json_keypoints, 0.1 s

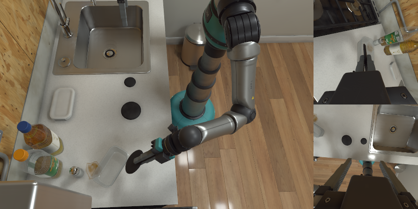R 396 63 421, 0 0 -100, 0 -100 0, 80. L 363 519 167, 73 17 -66, 68 -33 66, 7. Camera 323 687 984, -4 -43 -90, -100 4 2
{"right": {"points": [395.5, 63.3, 541.3, 395.6, 113.4, 421.4, 395.6, 13.4, 421.3]}, "left": {"points": [275.7, 498.1, 246.3, 372.2, 514.2, 175.5, 354.2, 522.9, 157.9]}}

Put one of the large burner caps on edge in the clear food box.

{"right": {"points": [395.7, 63.1, 541.6, 395.7, 113.2, 421.7, 395.8, 13.2, 421.6]}, "left": {"points": [310.8, 499.0, 265.6, 394.1, 518.0, 180.7, 379.0, 525.9, 170.1]}}
